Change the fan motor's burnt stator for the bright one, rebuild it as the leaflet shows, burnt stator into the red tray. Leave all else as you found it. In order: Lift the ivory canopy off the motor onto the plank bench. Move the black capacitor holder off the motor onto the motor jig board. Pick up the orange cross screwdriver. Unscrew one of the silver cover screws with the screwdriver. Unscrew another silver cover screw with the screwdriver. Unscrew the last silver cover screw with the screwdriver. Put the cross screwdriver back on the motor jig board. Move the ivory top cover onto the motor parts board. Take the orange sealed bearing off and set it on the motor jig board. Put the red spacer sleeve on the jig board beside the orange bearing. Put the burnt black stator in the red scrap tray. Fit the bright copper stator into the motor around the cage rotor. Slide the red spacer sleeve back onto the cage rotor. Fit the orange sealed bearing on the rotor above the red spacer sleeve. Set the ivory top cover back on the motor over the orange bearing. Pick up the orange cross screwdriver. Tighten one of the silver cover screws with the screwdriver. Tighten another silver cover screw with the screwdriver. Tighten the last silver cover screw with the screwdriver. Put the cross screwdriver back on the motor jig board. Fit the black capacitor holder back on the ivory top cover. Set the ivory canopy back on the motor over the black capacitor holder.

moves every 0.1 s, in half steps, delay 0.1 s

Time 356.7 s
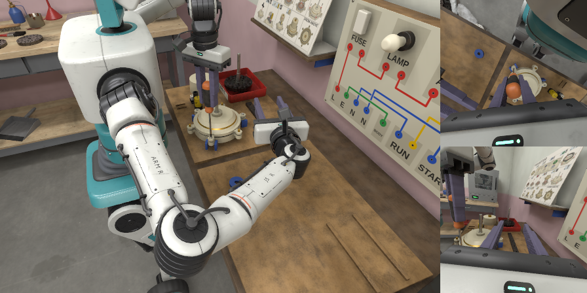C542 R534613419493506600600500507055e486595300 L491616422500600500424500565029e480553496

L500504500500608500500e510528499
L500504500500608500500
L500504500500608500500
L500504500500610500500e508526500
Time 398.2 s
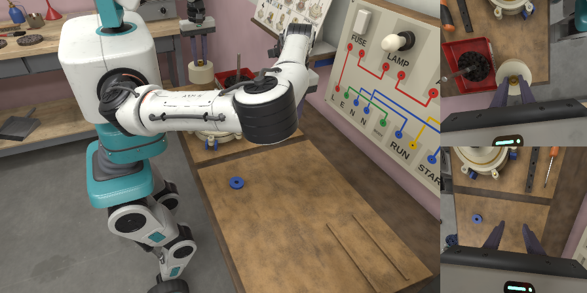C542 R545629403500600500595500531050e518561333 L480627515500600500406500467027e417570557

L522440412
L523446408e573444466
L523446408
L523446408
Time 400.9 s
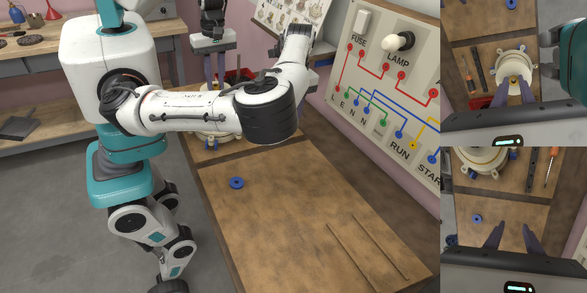C542 R545629403500600500595500531050e518561333 L496618446501600500405501468027e469546517

L500526500
L500520500
L500512500
hold
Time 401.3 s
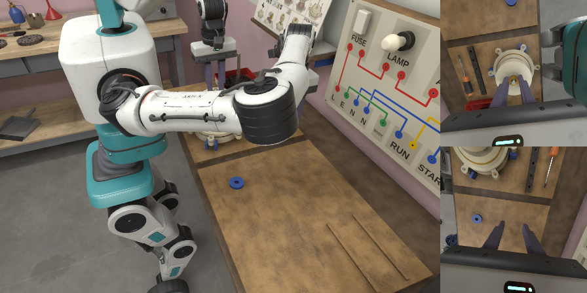C542 R545629403500600500595500531050e518561333 L496623446501600500405500468027e470548516

hold
L500502500
L500500500500500500529
hold
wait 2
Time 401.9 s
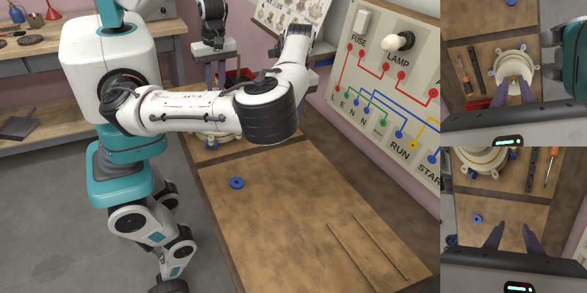C542 R545629403500600500595500531050e518561333 L496623446500600500405500468028e470548516

hold
hold
L500498500
L500488500
L500476500
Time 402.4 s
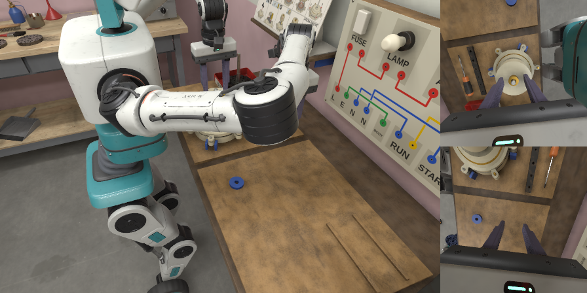C542 R545629403500600500595500531050e518561333 L496623446500600500405500468056e470548516

L499456502
L495442512
L487450539e467480530
L478464567e453490553
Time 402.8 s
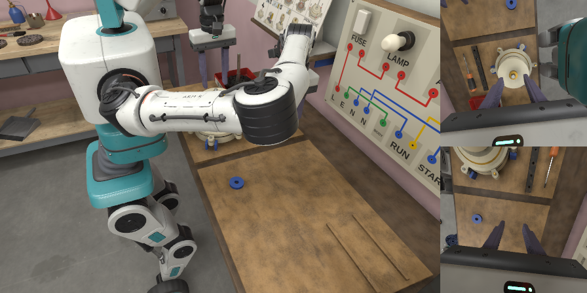C542 R545629403500600500595500531050e518561333 L495613448501600500405501468056e467545517

L470478584e443504569
L466488591e438514572
L467490593e433518570
L468490591e431520562
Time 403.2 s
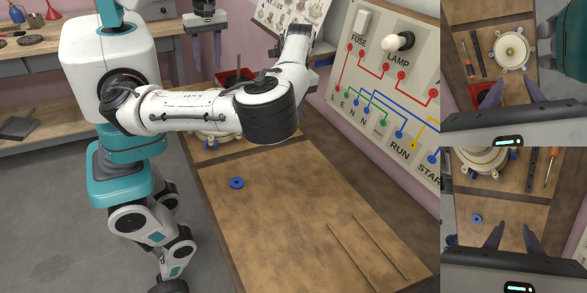C542 R545629403500600500595500531050e518561333 L489609467501600499405501468056e456545532

L470492584e434522553
L473494572e443520542
L482496551
L490496530
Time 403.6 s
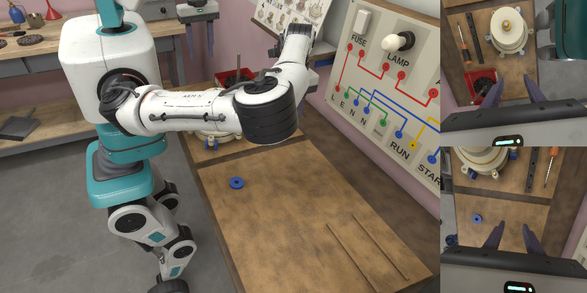C542 R545629403500600500595500531050e517561333 L483607484501600499405501468056e441550545

L496498514
hold
hold
hold
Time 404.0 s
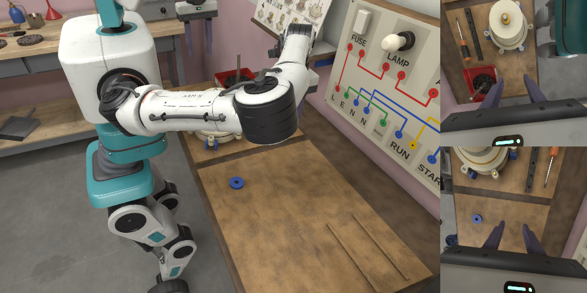C542 R545629403500600500595500531050e518561333 L483607487501600500405500468056e438551547

hold
hold
hold
hold
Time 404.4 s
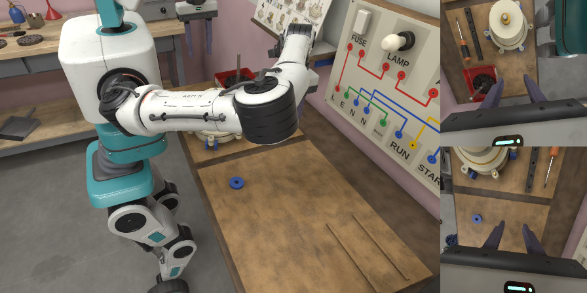C542 R545629403500600500595500531050e518561333 L483607487500600500405500468056e438551547

hold
hold
hold
hold
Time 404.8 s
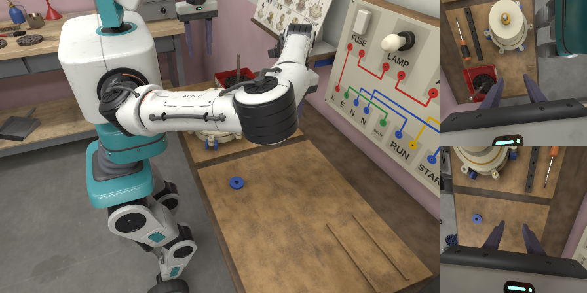C542 R545629403500600500595500531050e518561333 L483607487500600500405500468056e438551547

done
